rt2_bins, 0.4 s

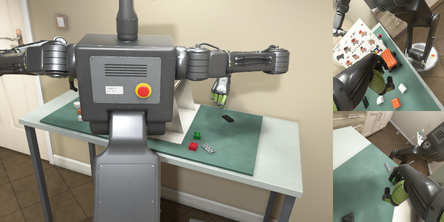R 300 -399 134, -1 0 -100, -93 37 0, 11, tips 18 28 106, 18 66 108, 7 43 74, -9 40 66, -21 39 60. L 354 243 171, -1 1 -100, 43 90 0, 12, tips 18 -28 106, 18 -66 107, 7 -44 74, -10 -40 66, -21 -39 60. Base. Camera -842 -67 693, 89 -6 -45, -5 -100 4

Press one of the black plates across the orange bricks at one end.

0 138 121 120 130 125 109 225 128 128 128 128 128 128 128 128 128 128 128 128 128 128 128 128 128 128 128 128 128 223 128 128 128 128 128 128 128 128 128 128 128 128 128 128 128 128 128 128
